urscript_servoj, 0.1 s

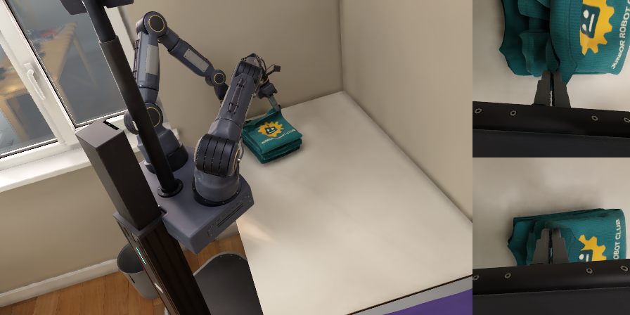R joints -29 87 13 34 -51 81 -112, 603 86 135, 14 -31 -94, -34 -91 25, 2. L joints 7 39 6 114 -16 20 -8, 448 140 135, 14 -31 -94, -34 -91 25, 3. Torso joints 594. Base. Camera -436 -996 1048, 46 65 -60, 70 -68 -20
servoj([-0.5075, 1.5188, 0.2261, 0.5961, -0.8839, 1.4050, -1.9628]) # right
rq_move(249) # right
servoj([0.1198, 0.6851, 0.1038, 1.9869, -0.2723, 0.3408, -0.1457]) # left
rq_move(249) # left
set_torso([0.594])
set_base([0.000, 0.000, 0.0000])

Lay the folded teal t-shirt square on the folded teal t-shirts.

servoj([-0.5186, 1.5603, 0.2264, 0.5339, -0.8820, 1.4199, -1.9776]) # right
rq_move(253) # right
servoj([0.1444, 0.7014, 0.1078, 1.9767, -0.2758, 0.3352, -0.1646]) # left
rq_move(252) # left
